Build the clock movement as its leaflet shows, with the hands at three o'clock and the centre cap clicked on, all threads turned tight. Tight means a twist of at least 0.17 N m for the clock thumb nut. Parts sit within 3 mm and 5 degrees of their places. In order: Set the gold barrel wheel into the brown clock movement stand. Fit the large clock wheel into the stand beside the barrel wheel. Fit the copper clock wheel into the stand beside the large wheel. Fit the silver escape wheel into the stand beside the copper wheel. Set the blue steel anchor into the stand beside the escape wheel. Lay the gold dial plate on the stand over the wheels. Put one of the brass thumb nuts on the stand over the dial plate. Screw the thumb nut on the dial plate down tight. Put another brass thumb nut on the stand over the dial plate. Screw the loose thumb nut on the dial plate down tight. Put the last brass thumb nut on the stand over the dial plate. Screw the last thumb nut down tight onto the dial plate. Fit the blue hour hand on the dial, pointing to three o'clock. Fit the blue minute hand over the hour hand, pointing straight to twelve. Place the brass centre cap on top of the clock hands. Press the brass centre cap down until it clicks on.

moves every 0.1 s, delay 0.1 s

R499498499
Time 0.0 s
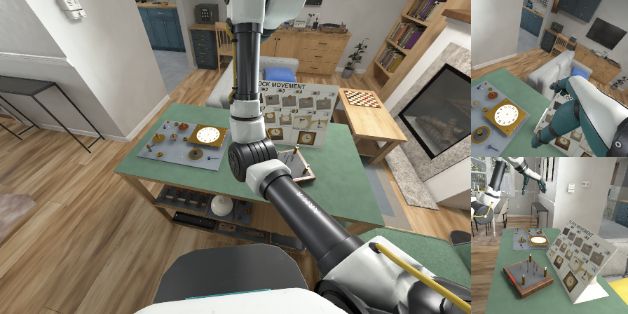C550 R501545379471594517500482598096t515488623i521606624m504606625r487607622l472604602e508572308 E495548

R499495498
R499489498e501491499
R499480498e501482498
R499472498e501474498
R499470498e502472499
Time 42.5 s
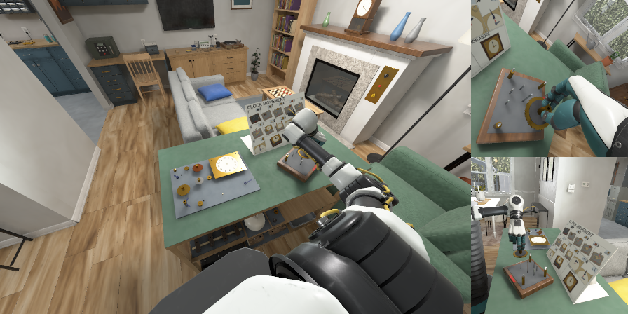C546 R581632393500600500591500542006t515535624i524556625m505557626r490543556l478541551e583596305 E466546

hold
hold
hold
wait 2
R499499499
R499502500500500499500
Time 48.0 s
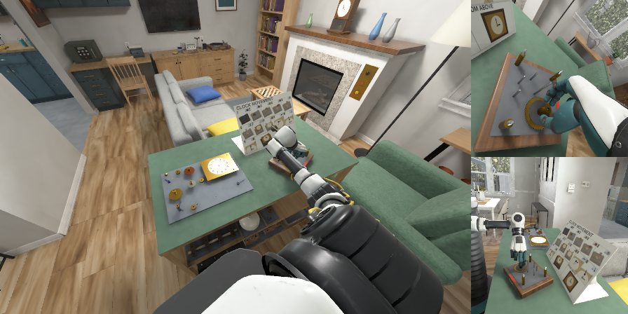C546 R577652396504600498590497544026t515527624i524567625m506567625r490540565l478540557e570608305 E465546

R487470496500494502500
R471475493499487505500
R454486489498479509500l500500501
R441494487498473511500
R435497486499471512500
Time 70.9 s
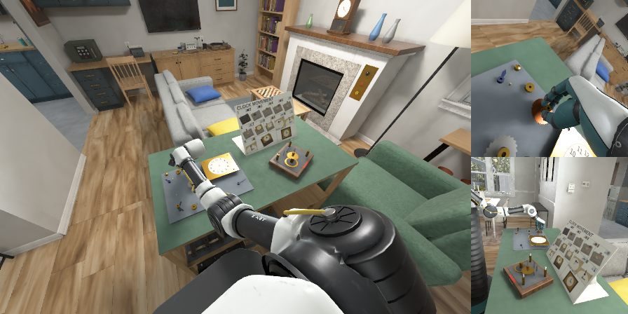C546 R438657385499600500434500575005t515536624i524556626m506558625r490541562l479540556e493613298 E465546

R521468503500507499500t501511496m500494497r500500497l500500498
R540476508500512500500t502513496i498492497m500493497l500500498
R557485511500517500500t502514495r500501497l500501498
R566490513500519500500t502515495i497491497m499492497l500501498
R570489515500521500500r499501498l500501498
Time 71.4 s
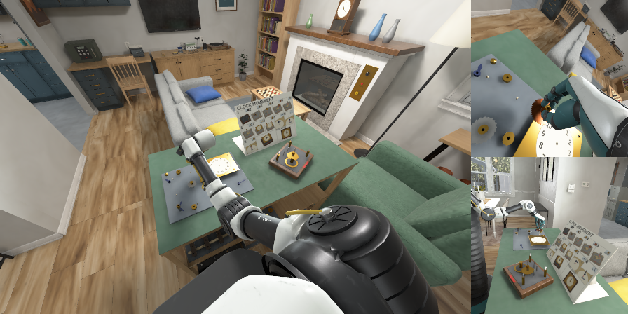C546 R460647390500600500453500588005t515536624i524555626m507557625r490541558l479541553e504619299 E465546

R570490515500521500500r499501498
R570490514500522499500
R569490514500521499500
R570489514500521499500
R570490514500521500500
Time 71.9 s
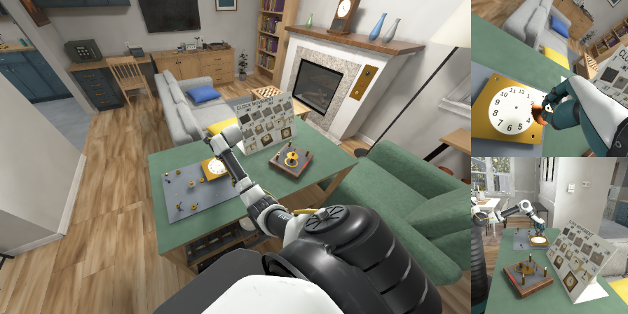C546 R496643397500600500489500599005t515536624i523555626m506556625r490542556l478541551e528621303 E465546

R569490514500521500500
R570490515500522499500
R570489515500522499500
R570490514500521500500
R570489514500521500500
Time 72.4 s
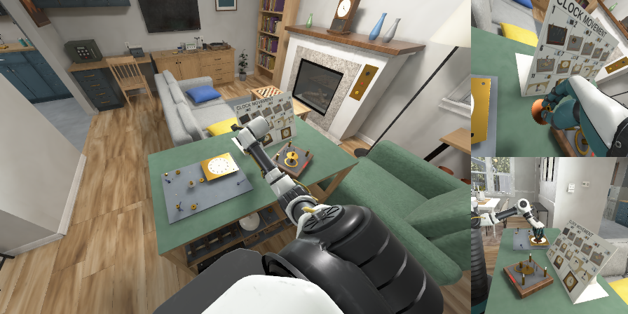C546 R531639405500600500527500596005t515536624i523555626m506556625r490542556l478541551e552614308 E465546

R570489514500521499500
R569489514500522499500
R569490514500522500500
R569489514500521500500
R567489514500520499500
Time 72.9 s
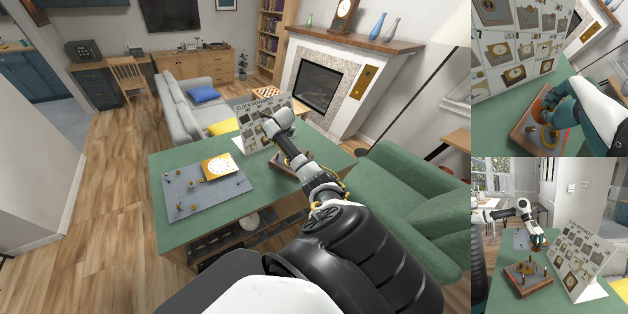C546 R567635412499600500561501580005t515536624i523555626m506556625r490542556l478541551e567601313 E465546

R557491511500517499500
R541493508501513499500
R523495504501508499500
R509496500
hold
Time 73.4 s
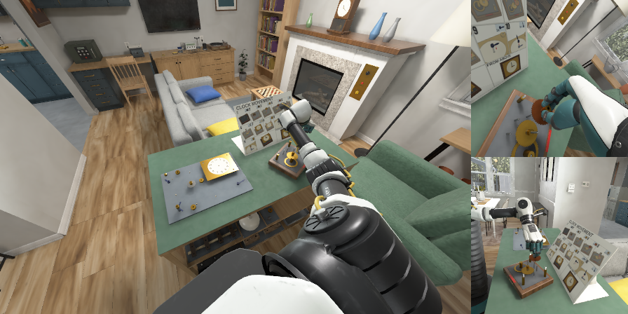C546 R586632416500600500575500566005t515536624i523555626m506556625r490542556l478541551e567596318 E465546

hold
hold
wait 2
R499500499
R499502499501500500500
R499505498502500499500
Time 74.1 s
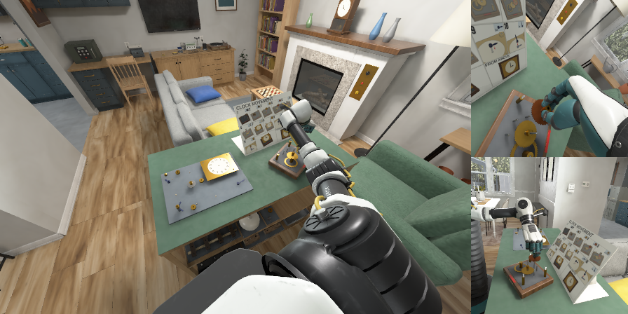C546 R586633416500600500575500566005t515536624i523555626m506556625r490542556l478541551e567596318 E465546

R499509497503500499500
R499516498
R499520499502500500500
R499518498
R499511498
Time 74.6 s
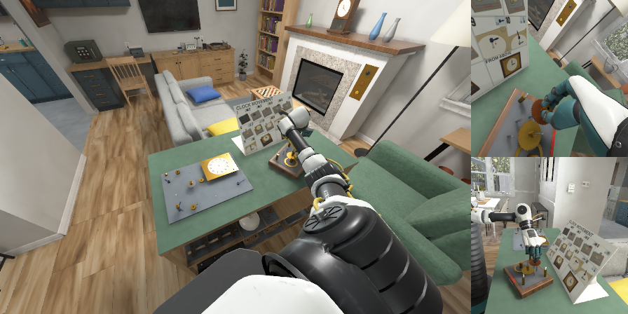C546 R586641416501600504575497566005t515536624i523555626m506556625r490542556l478541551e566599316 E465546

R499504498
hold
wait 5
R500497498
hold
hold
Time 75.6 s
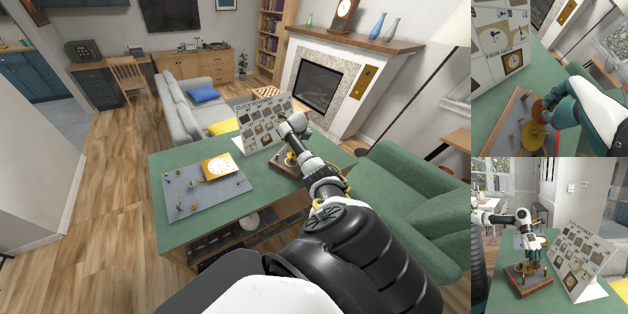C546 R586643416501600504575497566005t515536624i523555626m506556625r490542556l478541551e566600315 E465546

R499497498
hold
R499498498
R499500498t501514495i498491496m500493496r500501499
R499502498
R500503499
R500503499
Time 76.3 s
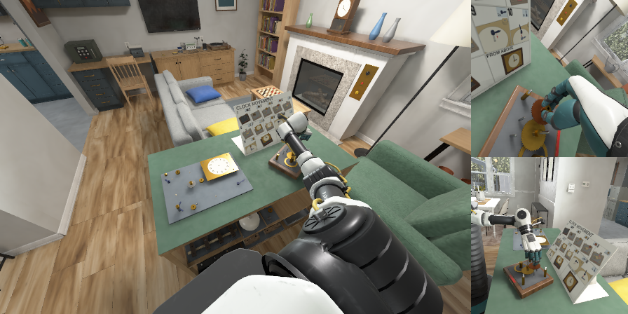C546 R586645416501600504575497566005t515536624i523555626m506556625r490543556l478541551e566600315 E465546

R499503498
R499503498
R499503498
R499503499
R499503498
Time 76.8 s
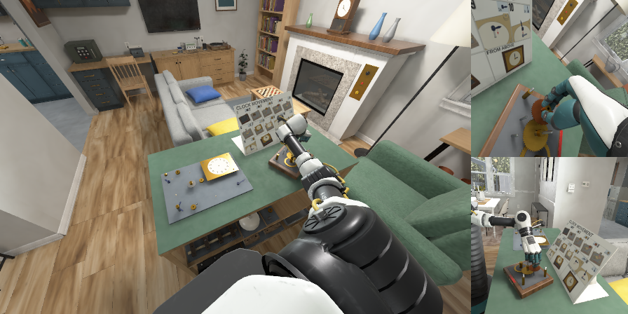C546 R586647416501600504575497566005t515536624i523555625m506556625r490543556l478541551e565601315 E465546

R499503498
R500504498
R499504498
R499503498
R499503498
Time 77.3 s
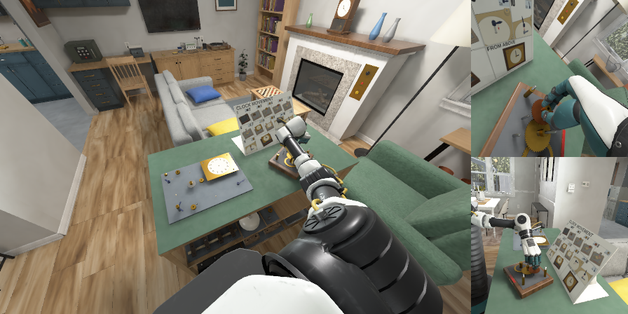C546 R586650416501600504575497566005t515536624i523555625m506557625r490543556l478541551e564602315 E465546

R499503498
R499503498
R500503498
R500503499
R499503499
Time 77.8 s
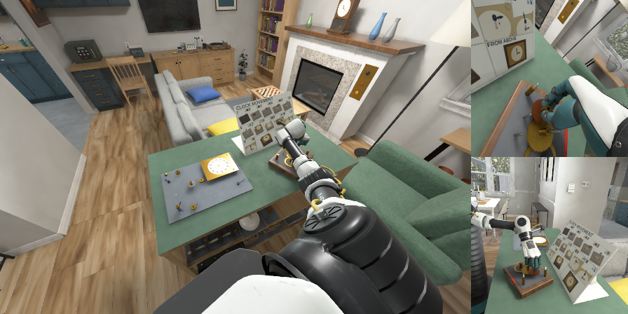C546 R586653416501600504575497566005t515536624i523555625m506557625r490543556l478541551e562603315 E465546

R499502498
hold
hold
hold
Rt501511497i499494498m500495498
Rt500504499i500498499m500498499
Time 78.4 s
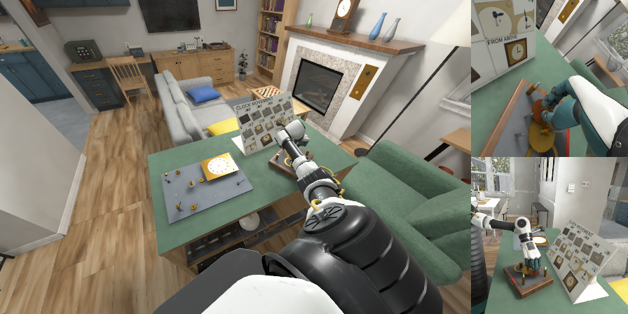C546 R586654416501600504575497566005t515536624i523555625m506557625r490543556l478541551e562603315 E465546

Rt500499500i500501500m500501500
Rt500497500i500503500m500503500
Rt500495500i500505500m500505500
Rt500491500i501513500m500510500r500500503l500499502
Rt500494500i500511500r500499503l500498505
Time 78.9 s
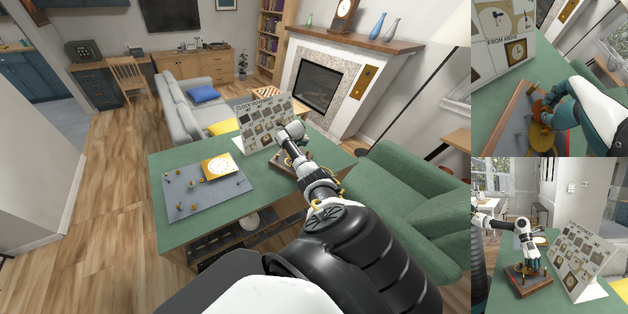C546 R586654416501600504575497566017t515530624i524561626m506562625r490543556l478541552e562603315 E465546

Ri500506500m500505500r500498507l500499504
Rr500499503
Rm500499500l501500502
Rr500500502
hold
R499497498l500500502
R499491498r500500502
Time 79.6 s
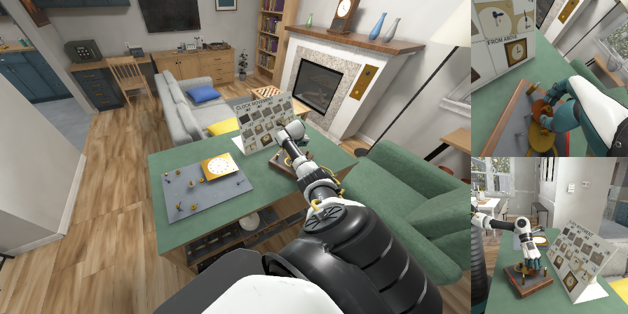C546 R586654416501600504575497566026t515526624i524567626m506567625r490541563l479540557e562603315 E465546

R499483498r500500502l500500502
R495473497500498501500r500500502
R488469495500495502500
R472476490500489506500r500499501
R456487486499482510500
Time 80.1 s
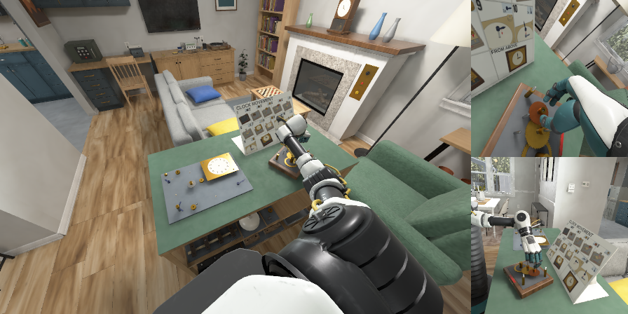C546 R582644415499600504572498569025t515526624i524567626m506567625r490541565l478540559e570601312 E465546

R443495482498477513500
R436498480497474515500
R434500480497474515500
R433500481498474516500
R432501481498473516500
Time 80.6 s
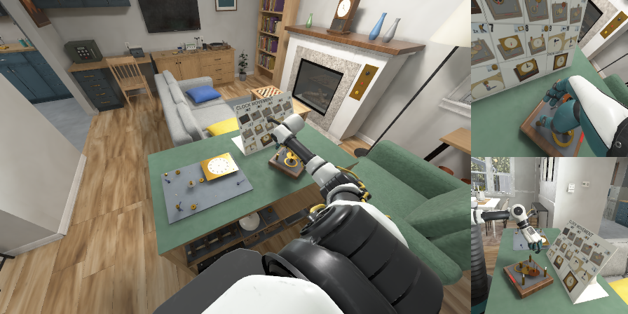C546 R552643406476597496537513592025t515526624i524567626m506567625r490540566l478540559e577600307 E465546

R432500481498473516500
R432500481498473516500
R432500482498474516500
R431501482498473516500
R431501482498473516500
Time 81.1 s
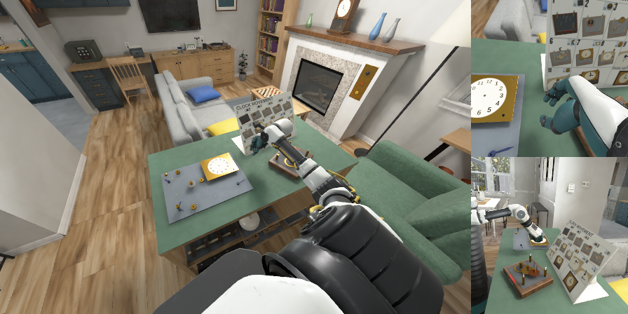C546 R517644397457587477487520597025t515526624i524567626m506567625r490540566l478540559e567607308 E465546

R431501482498473516500
R431501482498474515500
R431500482499474515500
R432500482499474515500
R435500482498475514500
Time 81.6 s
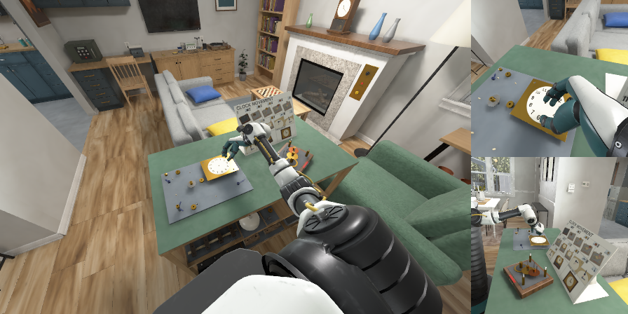C546 R482645387452574452440512579025t515526624i524567626m506567625r490540566l478540559e541611315 E465546

R440500483498477513500
R455500487499483510500
R470499490500489507500
R486498494501495503500
R495498497501498501500
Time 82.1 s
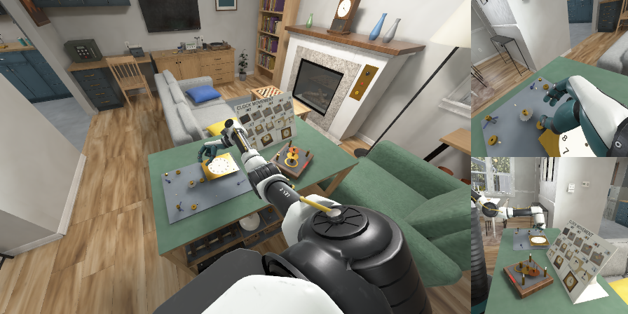C546 R459645381457564436417500556025t515526624i524567626m506567625r490540566l478540559e521602323 E465546

hold
hold
R500498498
hold
hold
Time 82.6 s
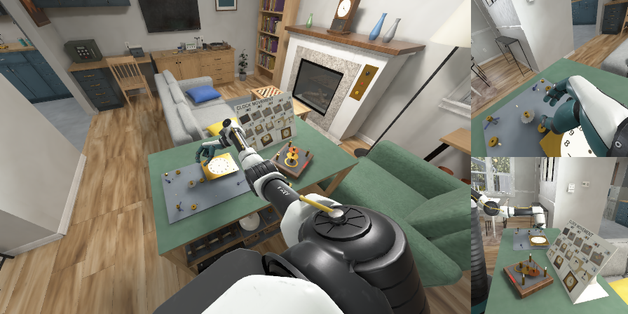C546 R458645381457564436417500555025t515526624i524567626m506567625r490540566l478540559e520602323 E465546

R497499494505496499500
R493500489512490498500
R485501480522481496500
R480502473531474494500
R476504467537469493500
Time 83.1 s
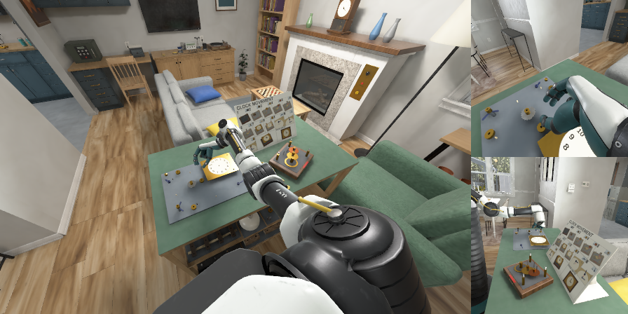C546 R454646376471579445408493538025t515526624i524567626m506567625r490540566l478540559e515606318 E465546

R477506465539468493500
R479508467536470493500
R483511473530475494500
R489518482520483496500
R495524490510491498500
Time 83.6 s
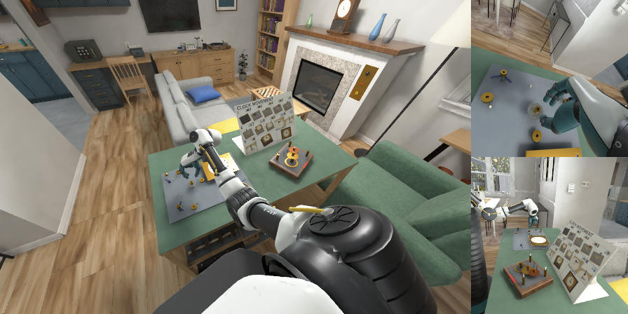C546 R445652364499600494401498486025t515526624i524567626m506567625r490540566l478540559e503616302 E465546

R499522496504496499500
R499514499
R499506499500500500500
R499501498
hold
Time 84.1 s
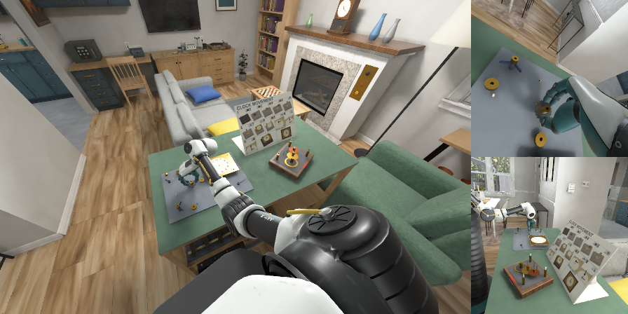C546 R445661363500600500402500480025t515526624i524567626m506567625r490540566l478540559e502617300 E465546

hold
hold
Rt500505500i500494500m500496500
hold
Rt500505500i500494500m500496500
Rt500504500i500494500m500496500
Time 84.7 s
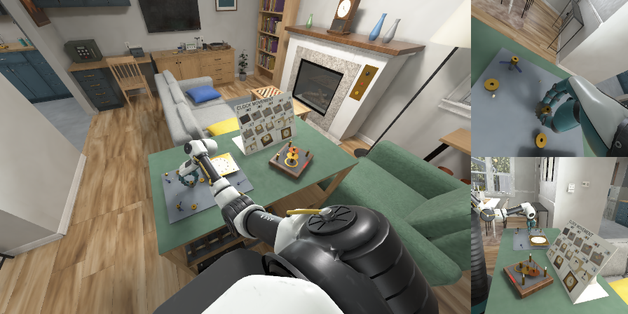C546 R445661363500600500402500480017t515530624i524562626m506563625r490540566l478540559e502617300 E465546

Rt500504500i500494500m500496500
Rt500504500i500494500m500496500
Rt500504500i499493499m500496500
Rt500499500i499498499m500496500
Rm500495500
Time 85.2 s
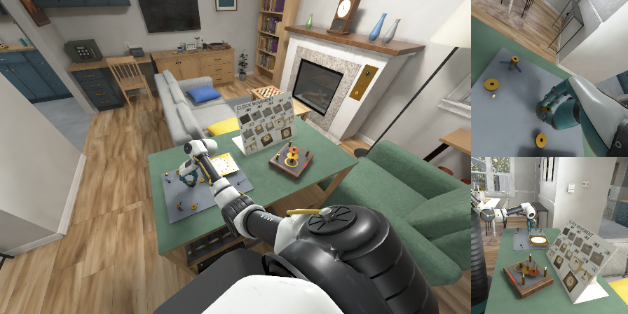C546 R445661363500600500402500481008t514534625i524555626m506558625r490540566l478540559e502617300 E465546

Rt501507498i499497499m500499499
Rt502513497i499495499m500499499r500500498l501500498
Rt501513496m500499498r500500497
R500495499t501511497i499494498m500497498l501500497
R500488499t501509498i499493498m500496498r500500497
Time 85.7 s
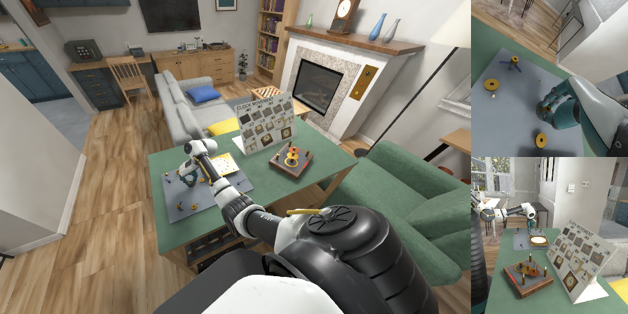C546 R445661363500600500402500481006t514536624i524555626m506558625r490540564l479540558e502617300 E465546

R502478500500501500500m500495498r500500497l501500498
R507469502500503500500l500500498
R519468507500509500500t502510497r500500497l500500498
R535476513500516500500t503512496i498493497l500500498
R550485519500522500500t503513496m500495498r500501497l500501498
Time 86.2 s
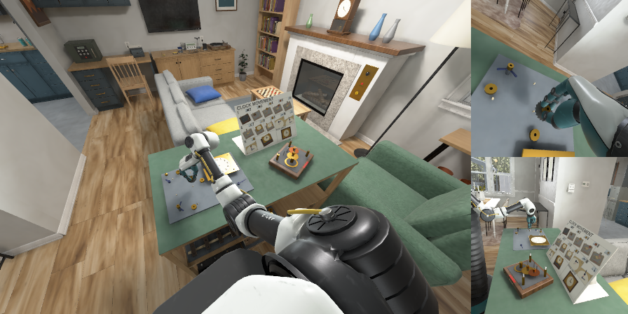C546 R450649365500600500401500489005t514535625i525554626m506557625r490540560l479540554e509619301 E465546

R559489524500526500500i498492497l500501498
R562490526500528500500r500501498l500501498
R563490526500529500500m499494497r500501498
R563490526500529500500l500501499
R562490525500529500500
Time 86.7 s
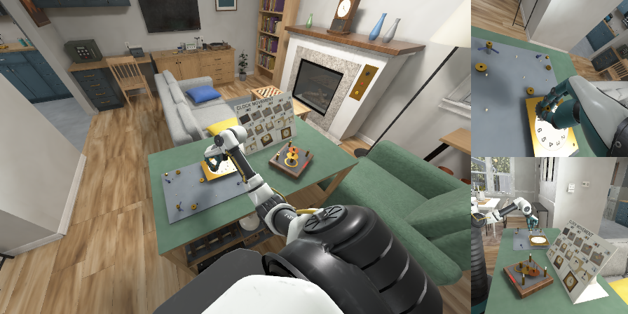C546 R477645376500600500405500531005t514536625i525554626m506557625r490541557l478541552e533622303 E465546

R561490525500529500500t503513496m500495498r499502499
R562490525500529499500
R562490526500529499500
R562490526501528500500
R563490526501529500500
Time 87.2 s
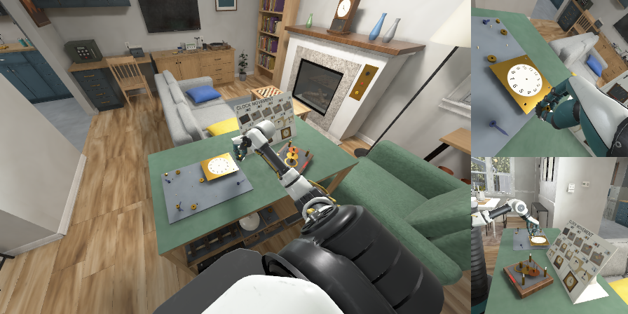C546 R512640390500600499436500577005t514536625i525554626m506557625r490543556l478542551e568610305 E465546

R564490526500529499500
R562490526500529499500
R561490526500529500500
R562490526501529500500
R563490526501529499500
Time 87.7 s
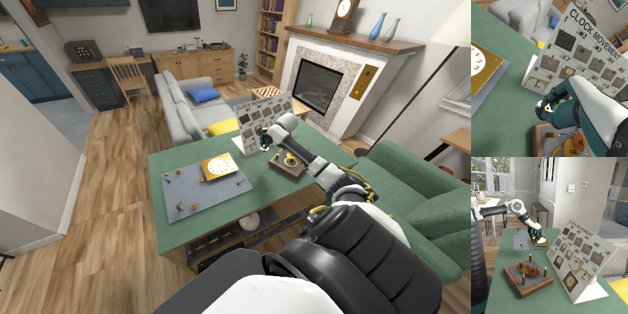C546 R545636404499600500482500598005t514536625i525554626m506557625r490543556l478542551e582595306 E465546

R562490525500529499500
R558490524500527499500
R549492520500523499500
R533494513500516500500
R517496506500509500500
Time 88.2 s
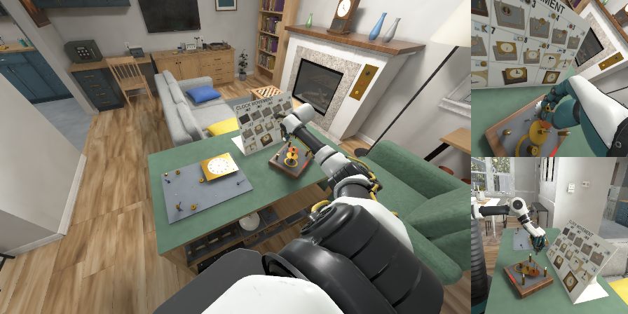C546 R574632416500600500527500596005t514536625i525554626m506557625r490543556l478542551e579592312 E465546

R506497502
hold
R499498498
R499498498500500499500
hold
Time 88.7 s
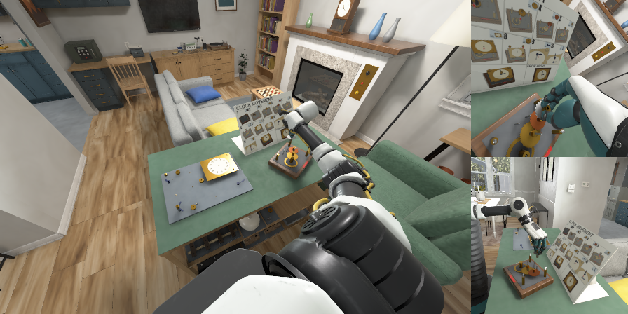C546 R577632417500600500532500595005t514536625i525554626m506557625r490543556l478542551e578592313 E465546

hold
R499500498
R499502498t504513496i497491497
R499506498
R499510498
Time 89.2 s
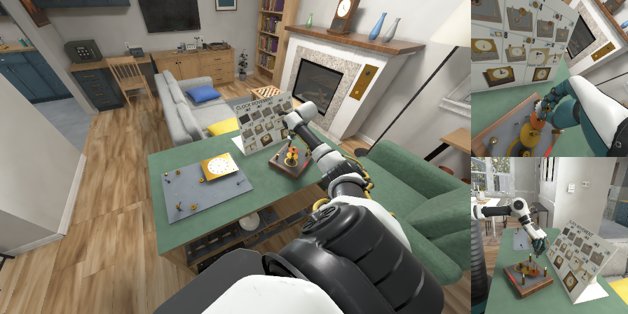C546 R577633417500600500532500595005t515536625i525554626m506557625r490543556l478542551e577593313 E465546

R499516499
R500519499
R499517499
R499512498
R499505498501500500500
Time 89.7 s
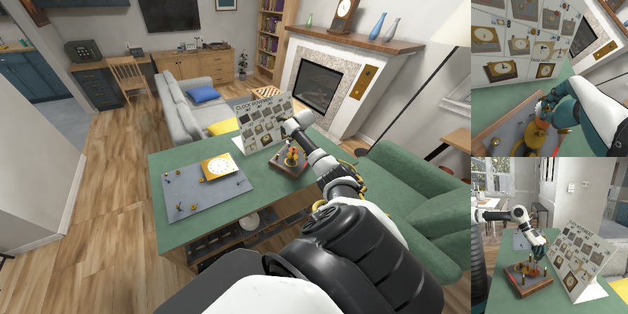C546 R577642417500600499532501595005t515536625i525554626m506557625r490543556l478542551e574597312 E465546

hold
hold
hold
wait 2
R499498499501500502500
R499499498
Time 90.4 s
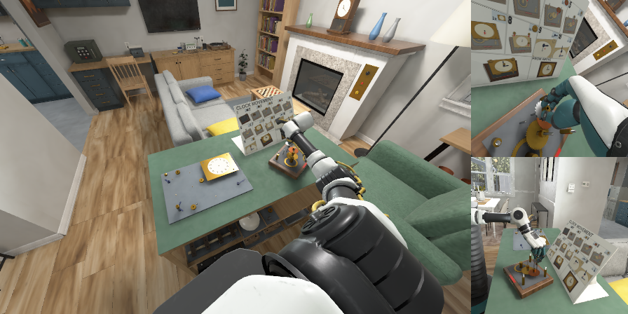C546 R577643417500600500532500595005t515536625i525554626m506557625r490543556l478542551e574597312 E465546

R500500498501500501500
R499501498
R499502499
R499504499
R500504498
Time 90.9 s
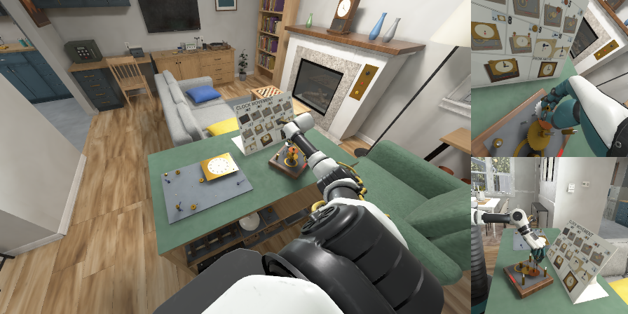C546 R577645417498600501532499595005t515536625i525554626m506557625r490543556l478542551e574598311 E465546

R500503498
R500503498
R499503499
R499503498
R499503498
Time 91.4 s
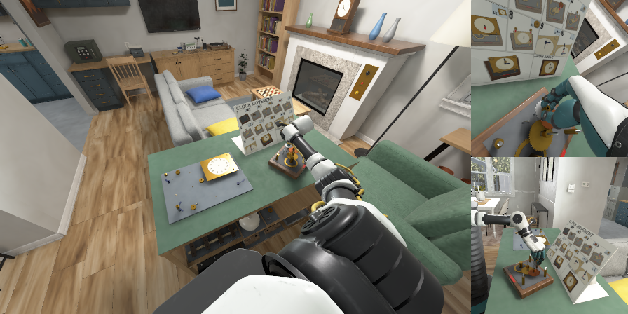C546 R577647417498600501532499595005t515536625i525554626m506557625r490543556l478542551e573599311 E465546

R500504498t502513496i497491496m500496499
R500504498
R499503499
R499503499
R500502499
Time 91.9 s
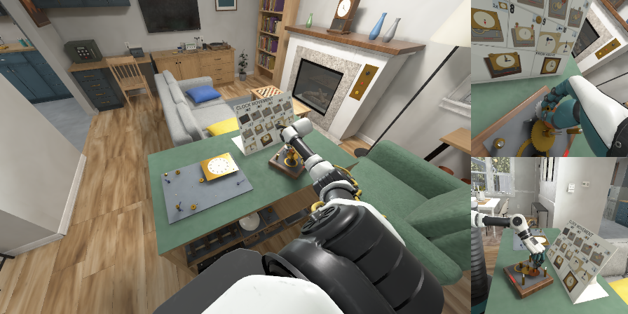C546 R577650417498600501532499595005t514536625i524554626m506557625r490543556l478542551e572600311 E465546

R500503498
R499503498
R499504498
R499503499
R500502499
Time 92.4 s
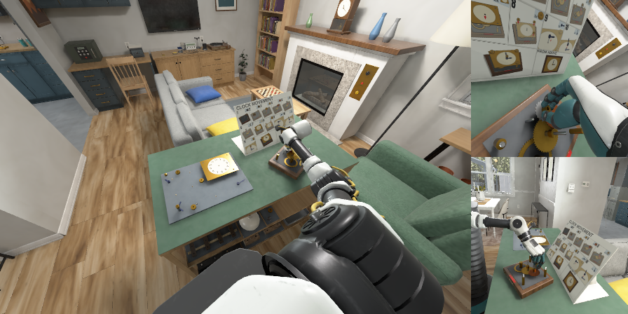C546 R577653417498600501532499595005t514536625i524554626m506557625r490543556l478542551e571601311 E465546

R500500498
hold
hold
hold
hold
Rt503510497i499493498m500497499
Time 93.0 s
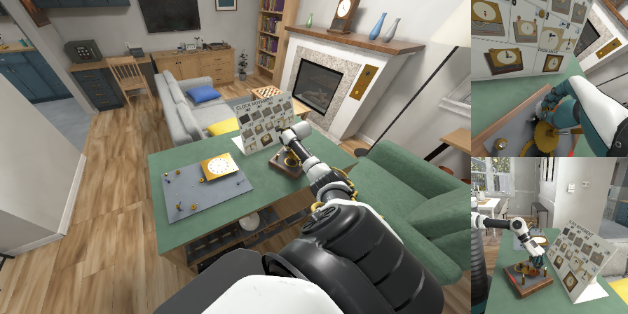C546 R577654417498600501532499595005t515535625i525554626m506557625r490543556l478542551e571601311 E465546

Rt501503499i500498499m500499499
Rt500499500i500501500m500501500
Rt500497500i500503500m500503500
Rt500495500i500505500m500505500
Rt500490500i500513500m500511500r500500503l501498502
Rt500493500i499512499m500508500r500499504l501497503
Rt500497499i499507499m500504500r500498507l501498506
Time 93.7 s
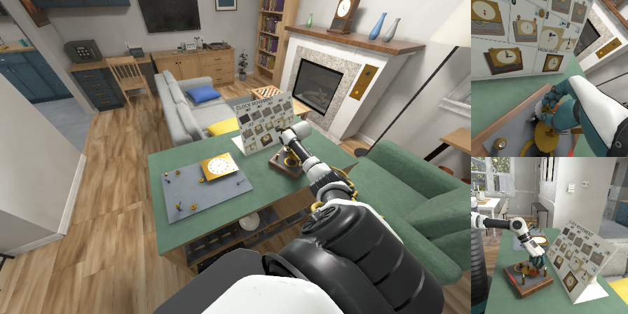C546 R577654417498600501532499595022t514528625i525563626m506565625r490542557l478541552e570601311 E465546

Rr500499504l500499503
Ri500499500r500501504l500500502
Rr500500502l500500502
Rr500500502
R499496499
R499490499r500500501l501500502
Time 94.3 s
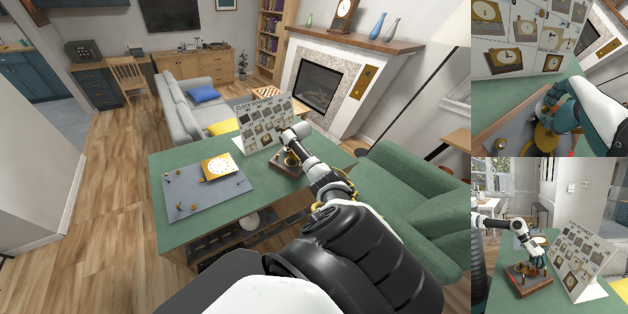C546 R577654417498600501532499595025t515527624i524567625m506567625r490541564l478539558e571601311 E465546

R498481498r500499501
R494473496501499502500
R485469494501498505500r500499501
R468478488501496511500
R452490482502494516500
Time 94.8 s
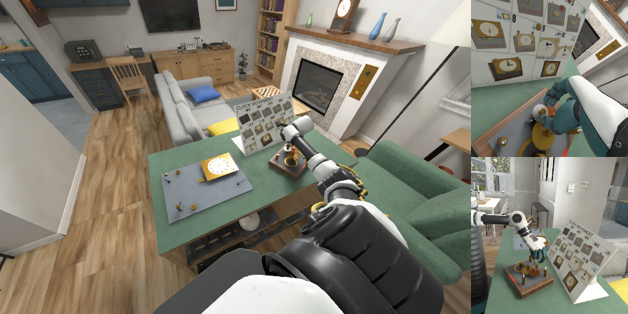C546 R573644416494600503530499595025t515527624i524567625m506567625r490540566l479539560e578597309 E465546

R440498478502492520500
R434501476502491522500
R432502476502491523500
R431503477503491524500
R432503477503491524500
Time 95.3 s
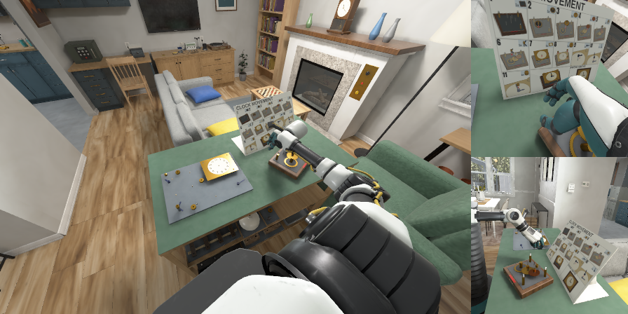C546 R544643407463593504518503598025t515527624i524567625m506567625r490540566l479539560e584597303 E465546

R432503477503491523500
R434503478503492522500
R438503480503492521500
R451502484502494516500
R468500490501496510500
